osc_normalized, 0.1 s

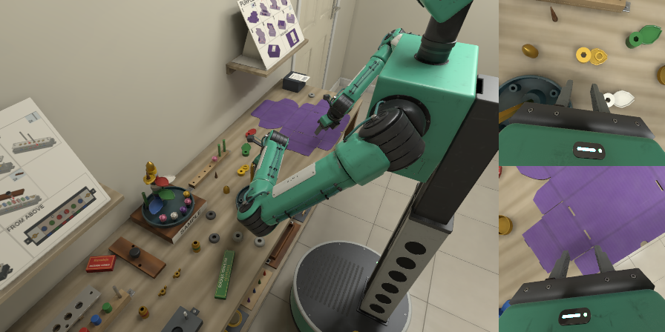R 384 -356 80, 38 -18 -91, -43 -90 0, 50. L 533 30 63, 42 -3 -91, -9 -100 -1, 36. Base. Camera 73 889 975, 37 -64 -67, -87 -50 0

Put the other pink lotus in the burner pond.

[0.000, 0.000, 0.000, 0.000, 0.000, 0.000, 0.09, 0.148, -0.005, 0.005, -0.012, 0.003, -0.023, 0.35, 0.000, 0.000, 0.000]
